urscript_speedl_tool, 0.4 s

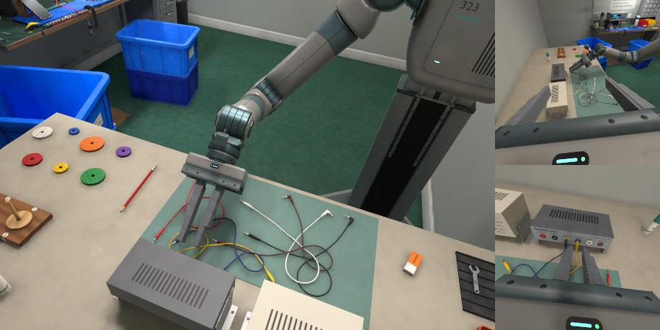R -72 557 374, -29 56 -78, -94 0 35, 22. L 344 285 209, -80 42 43, 43 -11 90, 128. Camera 629, 5 68 73, 100 -8 0

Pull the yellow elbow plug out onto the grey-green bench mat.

speedl(in_tool([0.001, -0.001, 0.047, 0.00, 0.00, 0.00]), a=5) # right
rq_move(212) # right
speedl(in_tool([0.000, -0.001, 0.000, 0.00, 0.00, 0.00]), a=5) # left
rq_move(0) # left
